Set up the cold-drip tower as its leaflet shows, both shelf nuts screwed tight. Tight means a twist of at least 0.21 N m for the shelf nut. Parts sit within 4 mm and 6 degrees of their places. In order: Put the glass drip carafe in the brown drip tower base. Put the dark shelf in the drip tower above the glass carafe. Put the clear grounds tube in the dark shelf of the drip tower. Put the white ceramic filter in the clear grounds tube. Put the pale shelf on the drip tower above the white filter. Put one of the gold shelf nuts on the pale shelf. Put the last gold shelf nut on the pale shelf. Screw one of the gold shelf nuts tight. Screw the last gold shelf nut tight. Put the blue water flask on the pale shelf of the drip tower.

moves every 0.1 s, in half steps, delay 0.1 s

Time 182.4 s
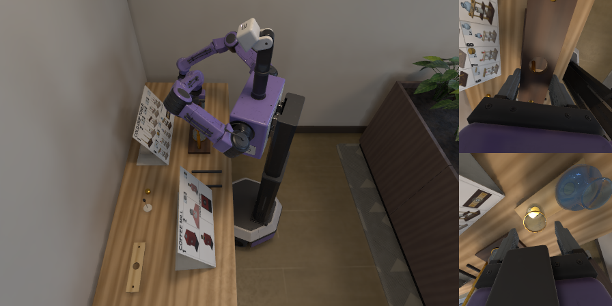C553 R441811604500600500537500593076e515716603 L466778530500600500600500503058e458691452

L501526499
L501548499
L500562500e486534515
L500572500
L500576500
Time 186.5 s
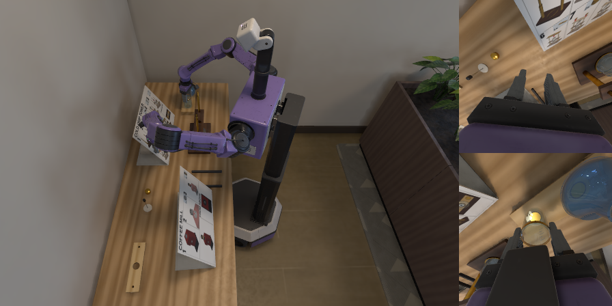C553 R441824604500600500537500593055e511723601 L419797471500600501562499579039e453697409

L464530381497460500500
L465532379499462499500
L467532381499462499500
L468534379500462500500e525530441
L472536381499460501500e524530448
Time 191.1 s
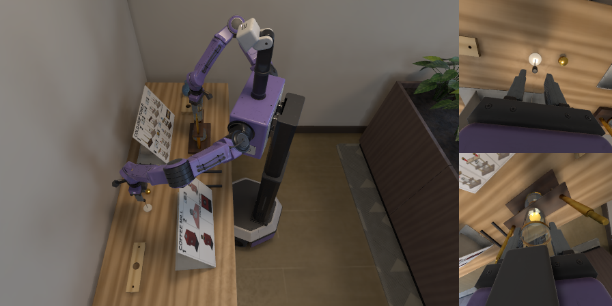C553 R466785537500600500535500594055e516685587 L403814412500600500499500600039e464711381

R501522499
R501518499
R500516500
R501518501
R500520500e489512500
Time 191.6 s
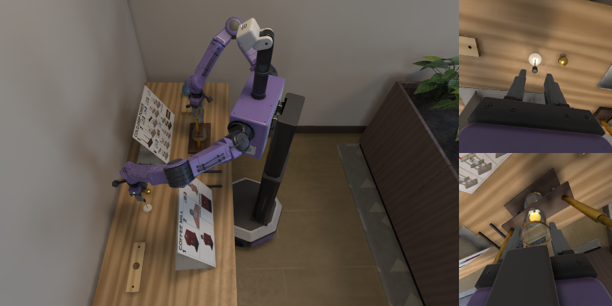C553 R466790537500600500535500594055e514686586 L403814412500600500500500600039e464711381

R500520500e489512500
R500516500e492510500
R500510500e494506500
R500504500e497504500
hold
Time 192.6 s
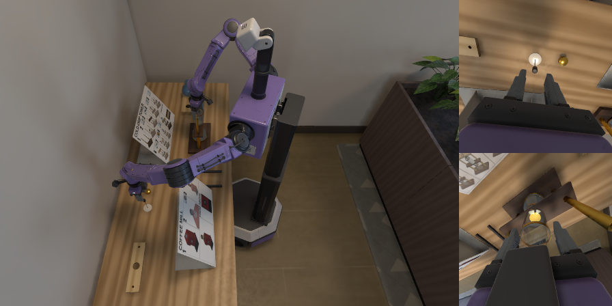C553 R466794537500600500535500594071e512689586 L403814412500600500500500600039e464711381

R501498501
R501486501 L501508499
R503472503 L503520500
R510444510500498500500 L504536498
R526424522500496500500e560470529 L504548498
R545416545500494500500e589472548 L504552498
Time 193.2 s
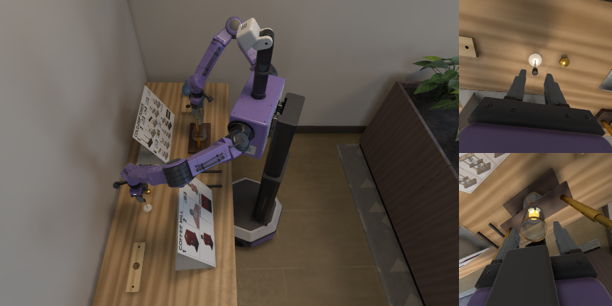C553 R467788538500600500535500594071e515686587 L403818412500600500499500600039e463712382

R564424566500494500500e611484563 L503548500
R578450587501492499500e622504571 L501534501
R582478597501492499500e627526575 L500520500
R581512601501492499500e621548573 L500512500
R578536598501492499500e614566566 L500508500500500500462
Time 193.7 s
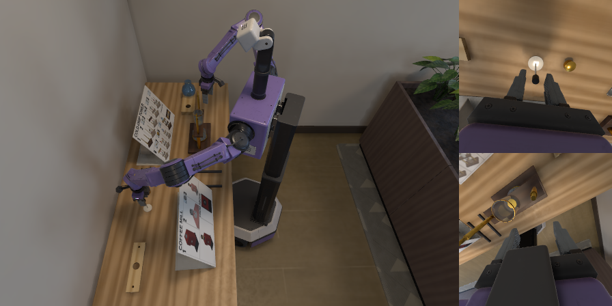C553 R482775554499600500530501595071e539684601 L404827412500600500500500600039e460716385

R569554590501492499500e601578556
R558560576501494499500e586582545
R541552555501496499500e560568529
R527538536503496497500e537546519
R515522519
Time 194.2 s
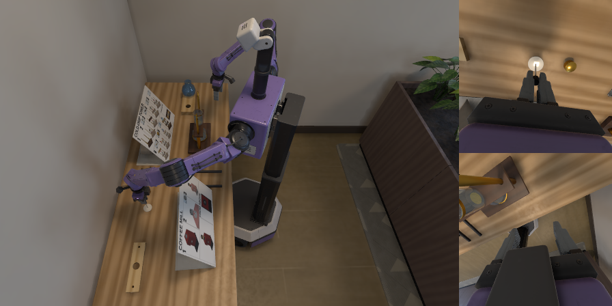C553 R495786571499600499525501597071e561701613 L404828412500600500500500600013e460716385

hold
hold
hold
hold
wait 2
L500486500
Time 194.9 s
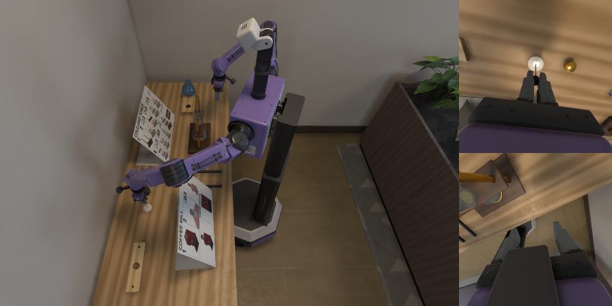C553 R496788573500600500524500597071e563704614 L404828412500600500500500600013e460716385

L501470501
L502448507
L506432517500502500500
L513420545500504500500
L523418571500506500500e513458501
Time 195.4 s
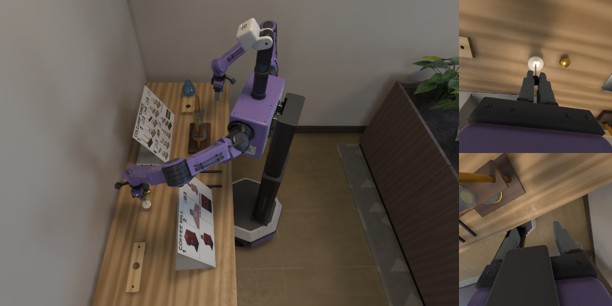C553 R496788573500600500524500597071e563704614 L404818413499600500500500600013e462712383

L531422598499508499500e503454517
L536428608500510497500
L540436612500510497500
L543438615501510499500
L546442615500510500500
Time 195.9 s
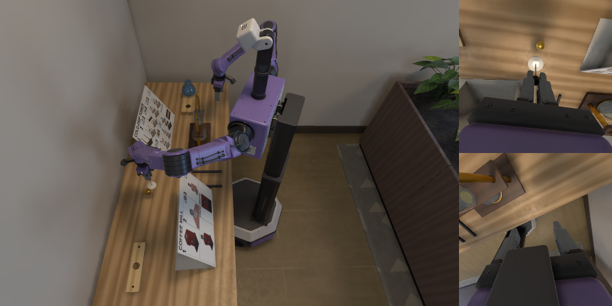C553 R496788573500600500524500597071e563704614 L411802435500600500506500600013e463702387

R500500500 L546442615500510500500
L546446615501510499500e488458557
L547446616501510499500e489462558
L549448615501510499500
L553448613500508500500
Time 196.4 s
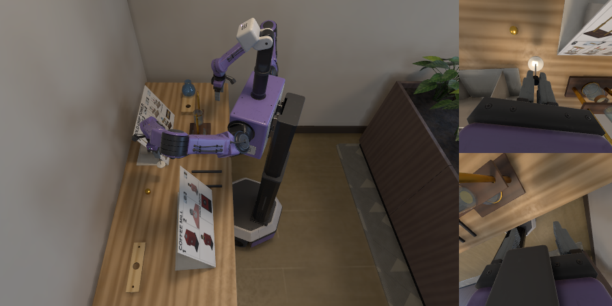C553 R496788573500600500524500597071e563704614 L422790461500600500514500599013e461691399

L553448613500508500500
L554448614501510499500
L554448614501510499500
L556450613503510500500
L557450611501508501500
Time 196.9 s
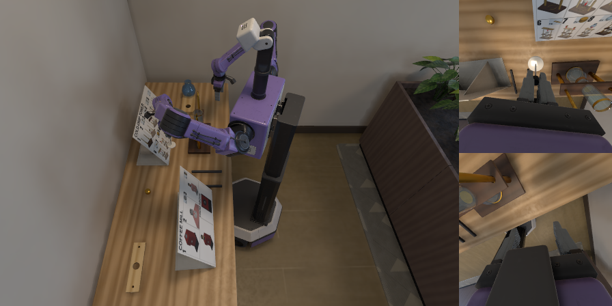C553 R496788573500600500524500597071e563704614 L434778486500600499521501598013e461683416

L560450611503510500500e509482575
L561450610501510499500e511486576
L563454608501510499500e512488577
L564454607500508500500e519488581
L566456608500508500500
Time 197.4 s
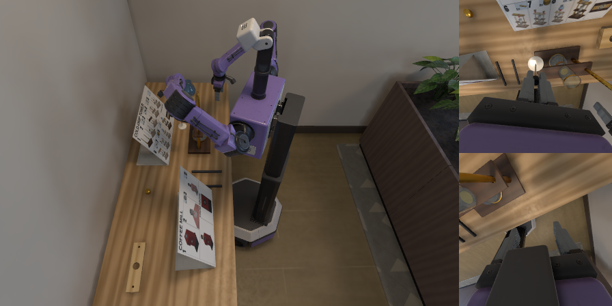C553 R496788573500600500524500597071e563704614 L448767510500600500528500596013e463678434

L568460608500510500500
L570466604503510500500
L564478590503508500500
L552492571503506500500
L532510544
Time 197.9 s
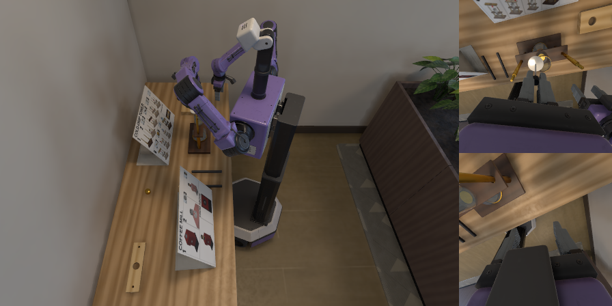C553 R496788573500600500524500597071e563704614 L461760531500600500534500594013e469677453

L516520521
L504518507
hold
hold
hold
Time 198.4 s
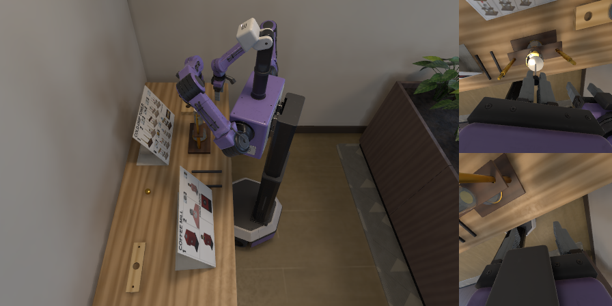C553 R496788573500600500524500597071e563704614 L466763537500600500535500593013e471679458

L500508497
L500516494
L498524493
L498524496
L499522499
L500520500
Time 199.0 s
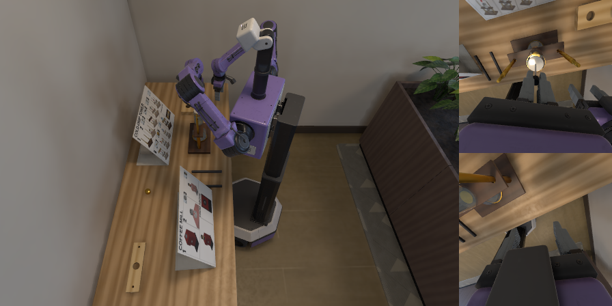C553 R496788573500600500524500597071e563704614 L466765536500600500535500594013e470679459

L500526500
L501534499
L501546499
L500554500
L500558500
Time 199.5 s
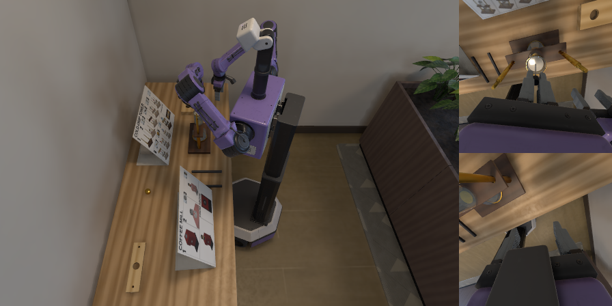C553 R496788573500600500524500597071e563704614 L466773536500600500535500593013e469682460

L500558500
L500554500
L500546500
L500532500
L500520500
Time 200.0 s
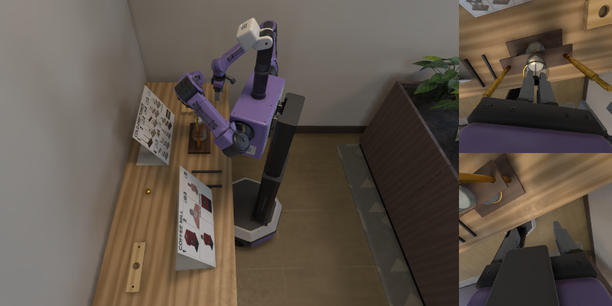C553 R496788573500600500524500597071e563704614 L466785536500600500535500593013e467687465

hold
hold
hold
hold
L501504499500502500514
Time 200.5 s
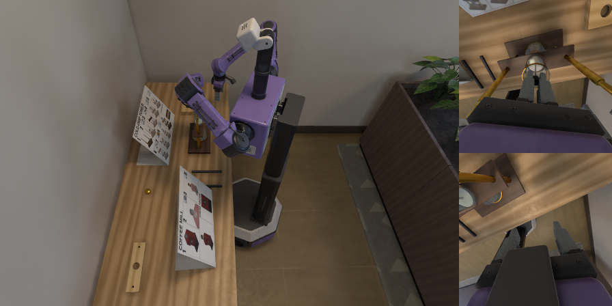C553 R496788573500600500524500597071e563704614 L466788537500600500535500594013e467688466

hold
L500502500500500500500
hold
L500492500
L500482500
L497460497500502500500
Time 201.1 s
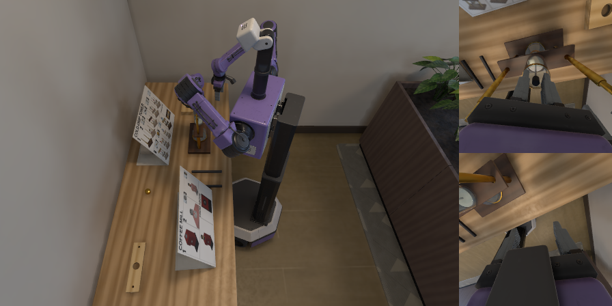C553 R496788573500600500524500597071e563704614 L466788536500600500536500593027e467688466

L494436495500504500500
L488416489500508500500
L481410482500510500500
L480422478499512499500
L482444481499510499500
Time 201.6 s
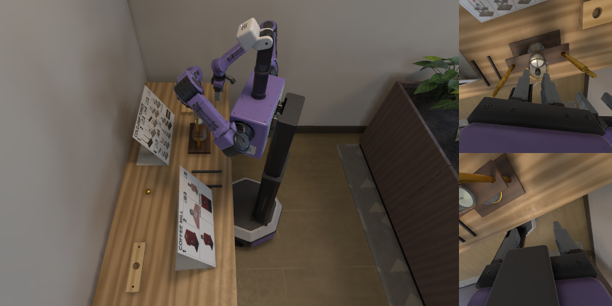C553 R496788573500600500524500597071e563704614 L464774535500600501539500592027e468682459

L487468488
hold
hold
hold
hold
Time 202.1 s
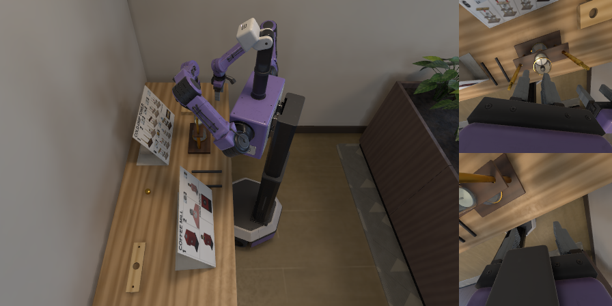C553 R496788573500600500524500597071e563704614 L461766532500600500543500590027e468680455

R500510500e501510501 L501510499e496514499
R500526500e501528501 L501526499e496530499
R500544500e500542500 L500544500e497544500
R500552500e500548500 L500552500e500550500
R500548500e501550499 L500548500e501550499
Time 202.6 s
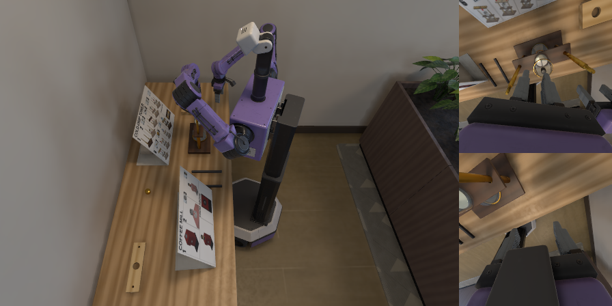C553 R496793573500600500524500597071e563708614 L461772532500600500543500590027e467684455

R500534500e503538500 L500534500e501536499
Le501518499
hold
hold
hold
L495504487500496500540
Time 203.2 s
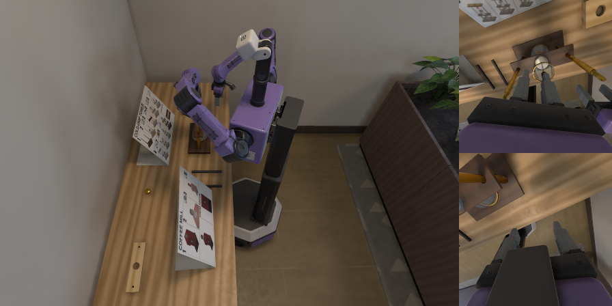C553 R496799573500600500524500597071e563715614 L461777532500600500543500590027e467691455

L491510472500492500540
L481518444500482500540
L472526419500476500517
R500498497 L466532396500468500500
L463538385500464500500
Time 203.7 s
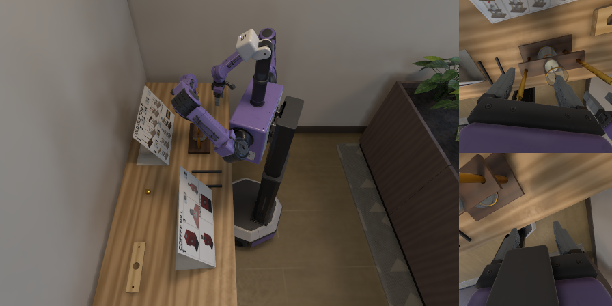C553 R496799573500600500524500597071e563715614 L458780524500600500535500594080e466689449

L461538378500462500500
L461540378500462500500
L461538378497462500500
L461538378497462500500
L461538378497462500500e503502423
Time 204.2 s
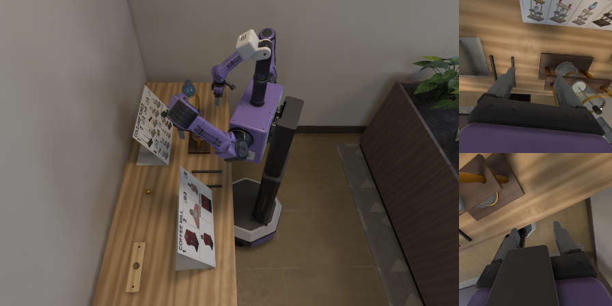C553 R496799573500600500524500597071e563715614 L449789495500600501504499600080e466686430

L461540378500462500500
L461540378500460500500
L459538377499460501500
L461538378497462500500
L461538378497462500500
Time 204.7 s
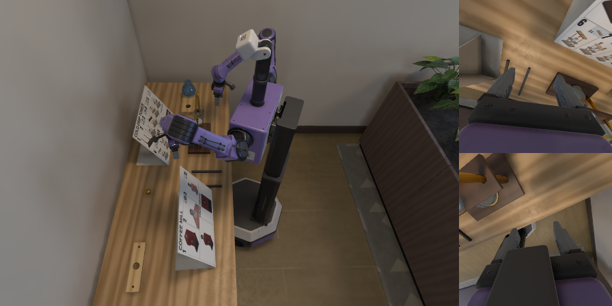C553 R496799573500600500524500597071e563715614 L441797471500600501477499597080e467687413

L461538378497462500500
L459536377497462500500
L458536375499462501500e514522442
R500500500 L459538374499462501500e512526443
L459538374499462501500e513528449
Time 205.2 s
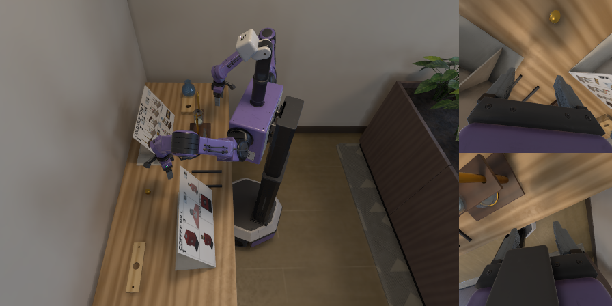C553 R496799573500600500524500597071e563715614 L431807441500600501447499585080e470691399

L459536374497462500500e511528456
L461536375497460500500e510530457
L461536375496460502500e507532460
L461536372496462502500
L461536372497462500500
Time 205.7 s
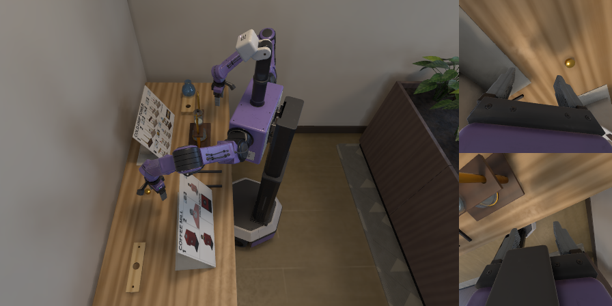C553 R496799573500600500524500597071e563715614 L423815414500600501424500565080e473698387

L461536372499462501500
L462536374499462501500
L462534374499462501500
L464534372497462500500
L465534374497460500500e499564469
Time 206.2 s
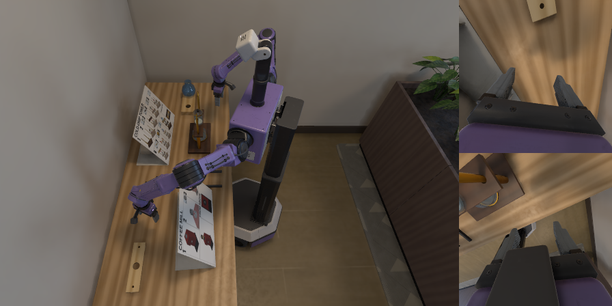C553 R496799573500600500524500597071e563715614 L414823386500600501408500540080e473708379

L465534374497460500500
L464532375499462501500
L465532374499462501500
L469530378499464501500
L474526390499466501500
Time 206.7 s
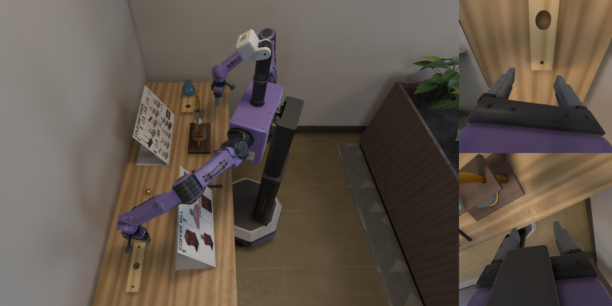C553 R496799573500600500524500597071e563715614 L407831358501600501401501511080e472724373

L479520417499474501500
L484512444499484501500
L488506472499492501500
hold
hold
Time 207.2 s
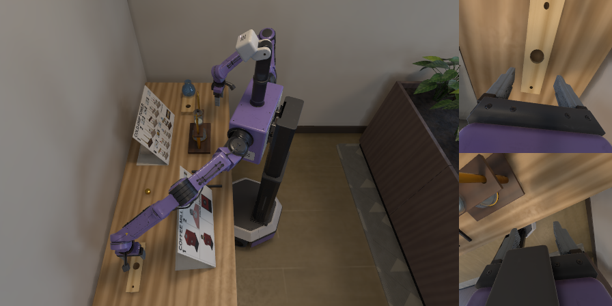C553 R496799573500600500524500597071e563715614 L404835344501600501400501496080e467736376

hold
hold
L503508500
L504520501
L506536500
L504548501
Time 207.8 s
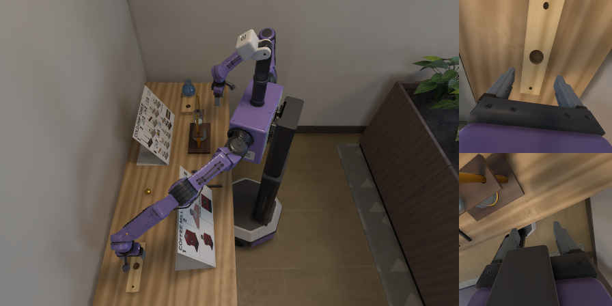C553 R496799573500600500524500597071e563715614 L403836343500600500400500496080e466737376

L503552500
L503548500
L500534500
L500522500
L500512500
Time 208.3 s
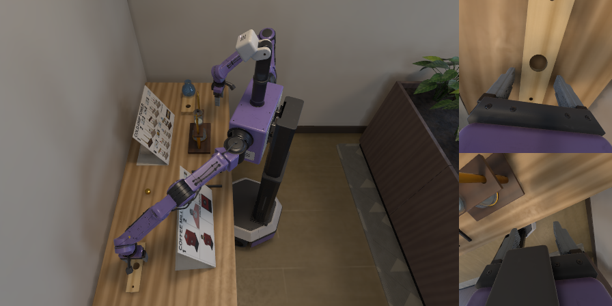C553 R496799573500600500524500597071e563715614 L404847344501600500400501496080e464745380

L500508500
hold
hold
hold
L500500500500500500466
